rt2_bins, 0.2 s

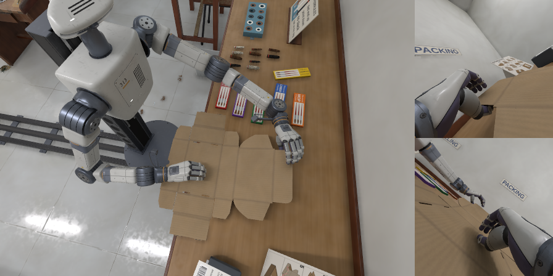R 480 -185 823, 68 31 -67, 56 36 74, 10, tips 17 36 123, 21 61 125, 4 62 125, -12 61 122, -27 64 109. L 786 -31 881, 42 -73 -54, -27 47 -84, 43, tips 15 -18 124, 21 -76 125, 3 -76 125, -12 -77 122, -27 -79 109. Base. Camera 623 -395 1676, -18 38 -90, 93 37 -3

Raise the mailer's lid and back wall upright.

0 128 128 128 128 128 128 160 128 126 128 128 128 128 128 128 128 128 128 128 128 128 128 128 128 128 128 128 128 142 128 128 128 128 128 128 128 128 128 128 128 128 128 128 128 128 128 128
